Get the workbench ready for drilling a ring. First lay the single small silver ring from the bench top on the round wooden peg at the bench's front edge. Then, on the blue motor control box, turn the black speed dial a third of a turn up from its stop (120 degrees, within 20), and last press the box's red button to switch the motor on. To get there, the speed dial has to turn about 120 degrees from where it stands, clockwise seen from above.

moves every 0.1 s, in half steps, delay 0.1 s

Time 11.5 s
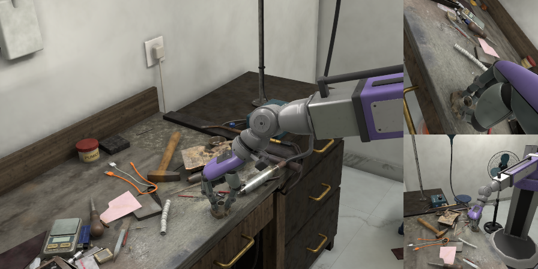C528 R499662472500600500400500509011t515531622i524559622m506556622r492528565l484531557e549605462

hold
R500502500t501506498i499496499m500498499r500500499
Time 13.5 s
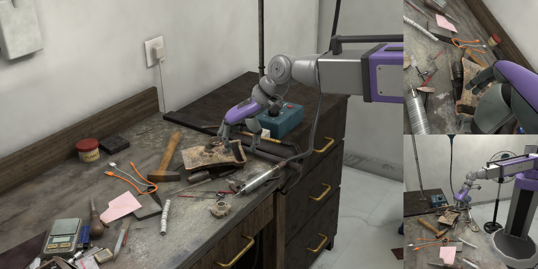C528 R515646511501600502402500522045t515517622i524577623m507578623r491531578l482532570e560592489

R545496616504516499500
R545496616504516497500
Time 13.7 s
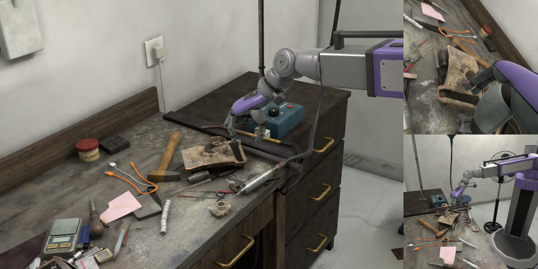C528 R519646522501600503404500527045t515517622i524577623m507578623r491531579l482532570e563592497

R545498616506516497500
R545498618506518497500
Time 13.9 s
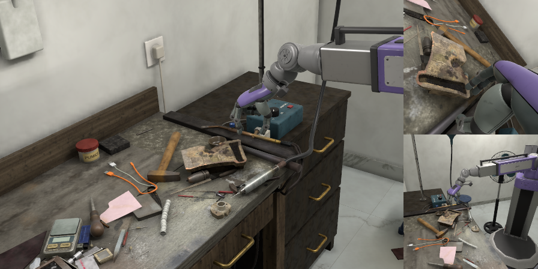C528 R523646533502600503405501532045t515517622i524577623m507578623r491531579l482532570e566592505

R545500618506516499500
R545502618504516499500
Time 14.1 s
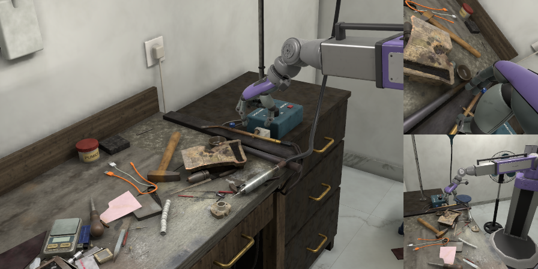C528 R528646544503600505407501537045t515517622i524577623m507578623r491531579l482532570e568592513

R547504616504516499500
R547504614504516499500
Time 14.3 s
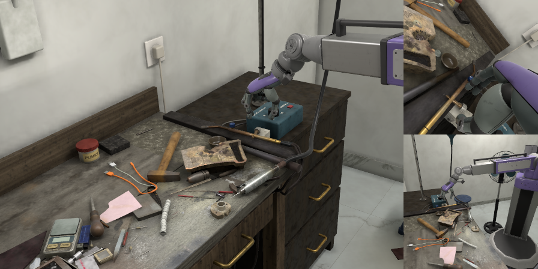C528 R532646556503600505409500542045t515517622i524577623m507578623r491531579l482532570e571592522

R544504612504514499500
R541504605504512499500
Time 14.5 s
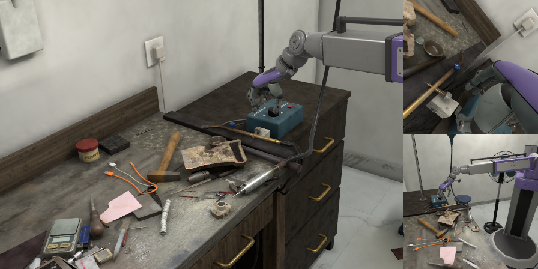C528 R536647567503600506411500546045t515517622i524577623m507578623r491531579l482532570e574593531

R535504592504510497500
R528502573
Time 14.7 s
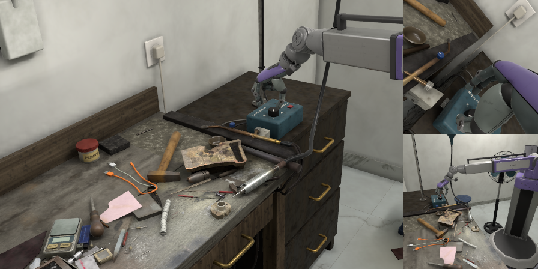C528 R540647577504600506413500549045t515517622i524577623m507578623r491531579l482532570e576593539

R523502555502506500500
R513500530
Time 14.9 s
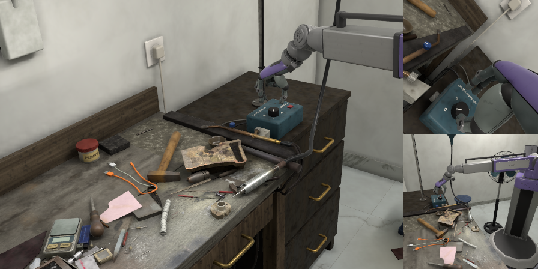C528 R543648584505600507414501551045t515517622i524577623m507578623r491531579l482532570e578594546

R506500513502502500500
hold
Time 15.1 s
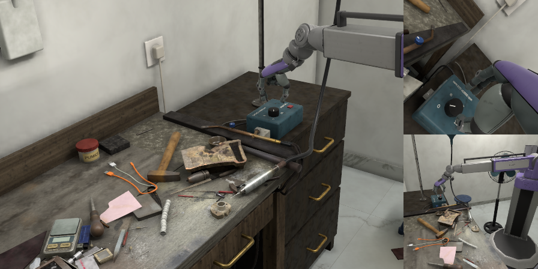C528 R544648586504600507415500552045t515517622i524577623m507578623r491531579l482532570e579594549

R500498498
hold
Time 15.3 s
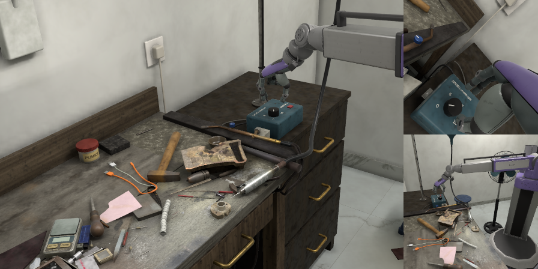C528 R544648587505600507415500552045t515517622i524577623m507578623r491531579l482532570e579594549

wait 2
R499498496
hold
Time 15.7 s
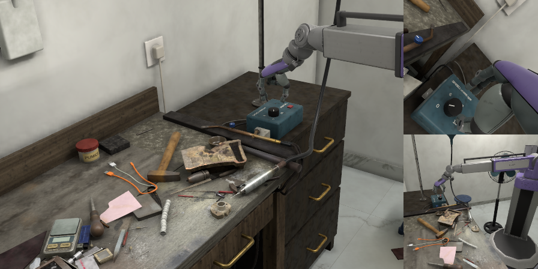C528 R544648586505600508415500552045t515517622i524577623m507578623r491531579l482532570e579594549

hold
hold
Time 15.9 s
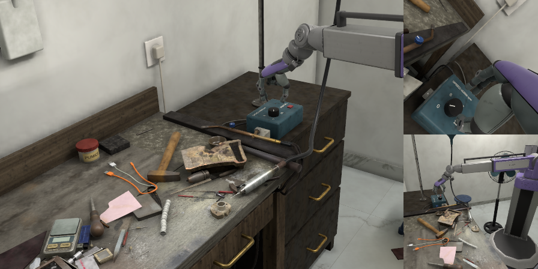C528 R544648586505600508415500552045t515517622i524577623m507578623r491531579l482532570e579594549

R500512500
R500530500
R500542500
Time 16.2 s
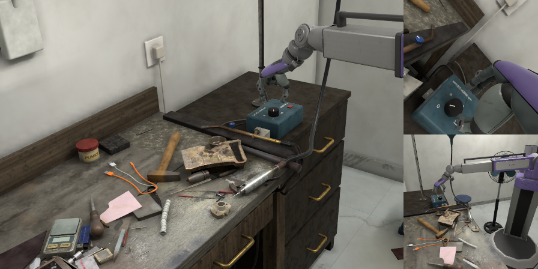C528 R544649586505600508415500552045t515517622i524577623m507578623r491531579l482532570e578595549

R502542500
R502536498
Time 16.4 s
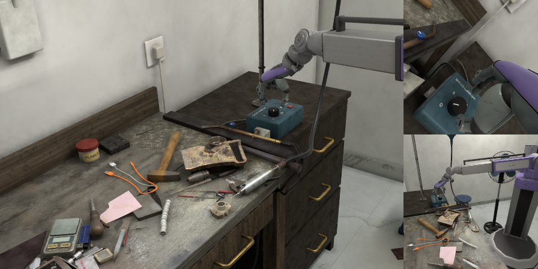C528 R544653586505600507415500552045t515517622i524577623m507578623r491531579l482532570e578598549

R500526498
R500514498
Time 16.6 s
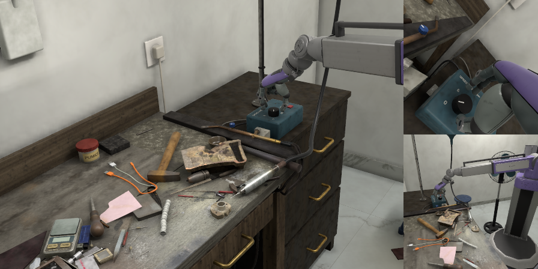C528 R544657586505600507415500552045t515517622i524577623m507578623r491531579l482532570e579602549

hold
hold
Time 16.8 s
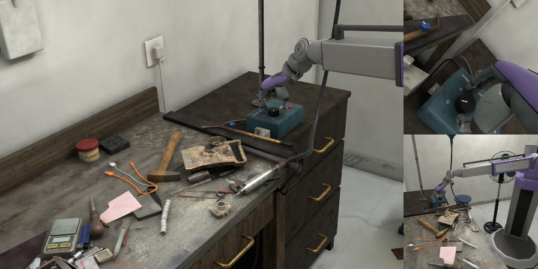C528 R544659586505600507415500552045t515517622i524577623m507578623r491531579l482532570e578603549

hold
Rt500503500i499496500m500497500
Rt500504500i499495500m500495500
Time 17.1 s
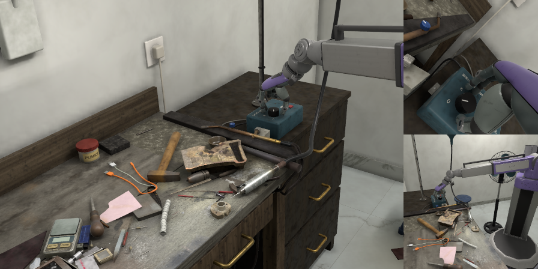C528 R544659586505600508415500552045t515517622i524577623m507578623r491531579l482532570e578603549

Rt500504500i500495500
Rt500504500i500496500m500495500
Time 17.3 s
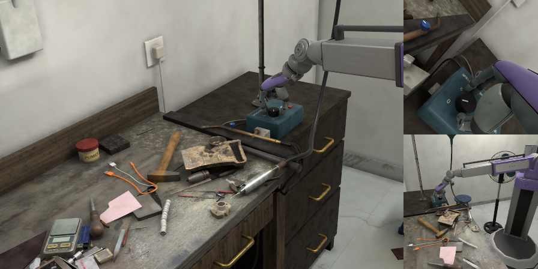C528 R544659586505600508415500552038t515520622i523573623m507574623r491531579l482532570e578603549

Ri500495500m500495500
Rt500503500m500495500
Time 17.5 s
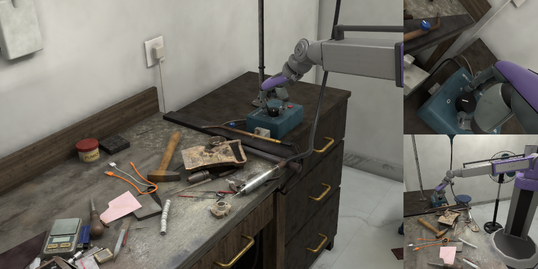C528 R544659586505600508415500552034t515522622i524571623m507571623r491531579l482532570e578603549

Rt500500501i500495500m500495500
Rt500499500i500495500m500495500
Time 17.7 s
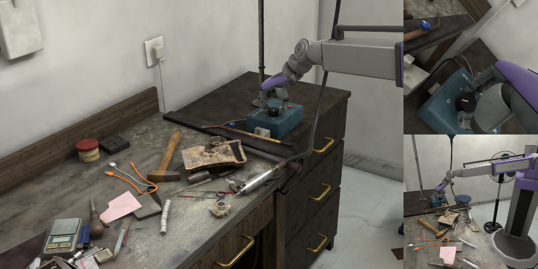C528 R544659586505600508415500552030t515523622i524568623m507568623r491531579l482532570e578603549

Rt500501500i500499500m499500500
Rt501508498i500498499m500498499r500500498l501500500
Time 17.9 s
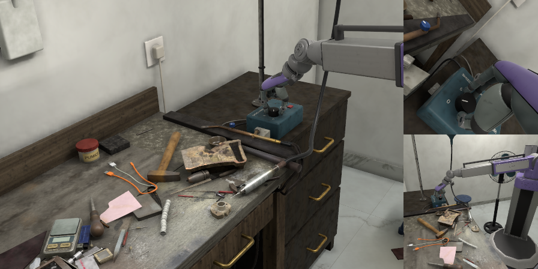C528 R544659586505600508415500552030t515522622i524567623m507567623r491531579l482532570e578603549

Rt501513497i499495499m500495498r500499496l501499497
Rt502516496i499492498m500492497l502499496
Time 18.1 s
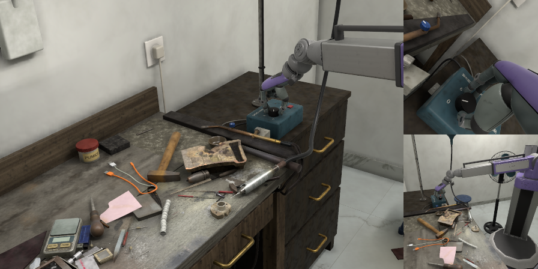C528 R544659586505600507415500552029t515523622i524567623m506567623r491532578l482532570e578603549

R500498500500508500500t501514496r500499496l502499496
R500498500498522502500t501515496i499491498m499492497r500499496l502500496
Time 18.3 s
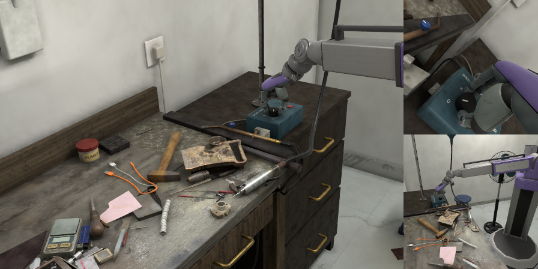C528 R544659586505600507415500552027t515524622i524566623m506566623r492531575l483531567e578603549

R500498500498536502500r500499496l501499496
R502498500498542502500r500499496l501499496
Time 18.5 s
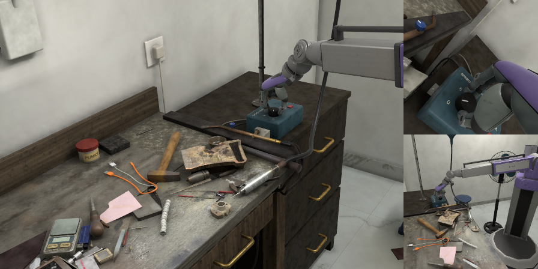C528 R544659586505600506419500559027t515524622i524566623m506566622r492530573l484531564e578603548

R500498500498546502500r500499496l500499496
R500498500498550502500r500499496
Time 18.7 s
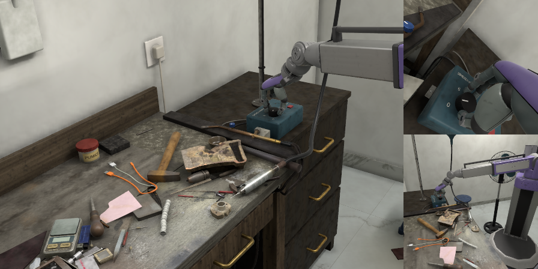C528 R544659587505600505429500570027t515524622i524566623m506566622r492529571l484530562e576603546

R502498500498554502500r500499496l500500498
R502498500499558504500r500499496l501501498
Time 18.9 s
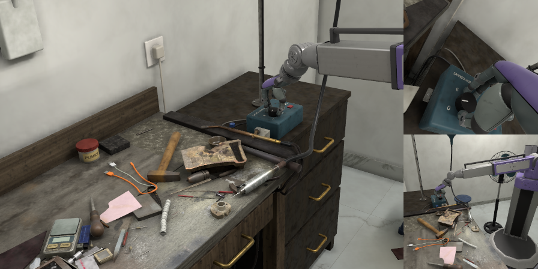C528 R544659587504600503441500581027t514524622i524566623m506566622r492529569l483530560e574603544

R502498500499560504500
R502498500499560504500r500500496l500501499
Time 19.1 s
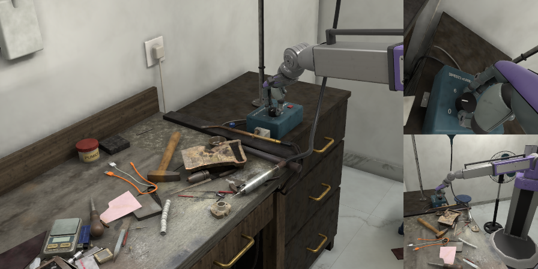C528 R544659587503600502458500591027t514524622i524566623m506566622r492528567l484530558e571603542

R502498500499562504500
R502498500501562506500
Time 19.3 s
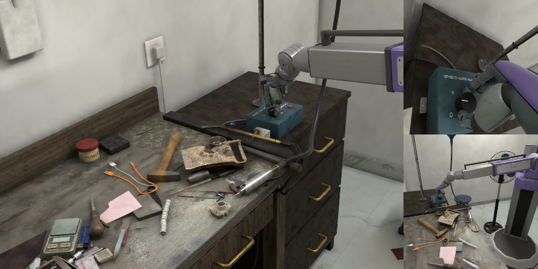C528 R544659587502600500476500597027t514524622i524566623m506566622r492528566l483531557e568603540

R502498500501562506500
R502498498501564504500
